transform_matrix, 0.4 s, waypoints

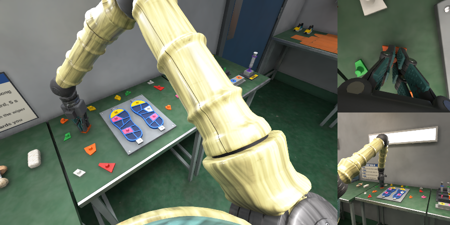R 798 10 885, -1 0 -100, -56 -83 0, 7. Base. Camera 120 -45 1482, 61 -39 -69, -54 -84 0
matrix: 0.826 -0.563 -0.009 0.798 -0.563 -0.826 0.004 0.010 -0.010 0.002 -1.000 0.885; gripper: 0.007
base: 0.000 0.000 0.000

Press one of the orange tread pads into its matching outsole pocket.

matrix: 0.888 -0.460 -0.008 0.792 -0.460 -0.888 0.004 -0.023 -0.009 0.000 -1.000 0.935; gripper: 0.000
